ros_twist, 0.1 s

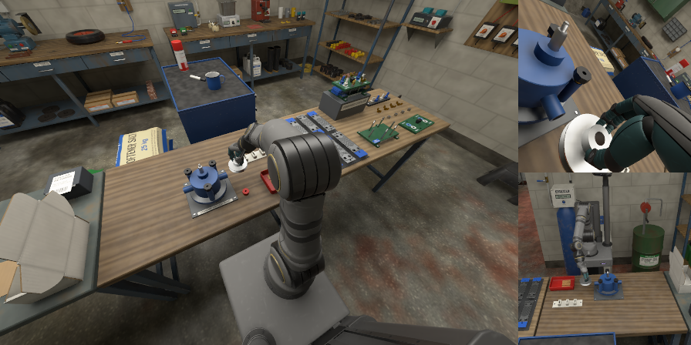R 491 -14 125, 0 0 -100, 95 32 0, 29, tips 12 18 104, 20 60 105, 5 60 105. Base. Camera 8 125 660, 56 -28 -78, -45 -89 0

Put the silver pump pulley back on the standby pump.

twist: {linear: {x: -0.003, y: 0.177, z: 0.168}, angular: {x: 0.00, y: 0.00, z: 0.00}}
gripper: {position: 0.014}
thumb: {thumb_x: 0.011, thumb_y: 0.008, thumb_z: -0.001}
index: {index_x: 0.000, index_y: 0.000, index_z: 0.000}
middle: {middle_x: 0.000, middle_y: 0.000, middle_z: 0.000}
cmd_vel: {linear: {x: 0.000, y: 0.000}, angular: {z: 0.00}}
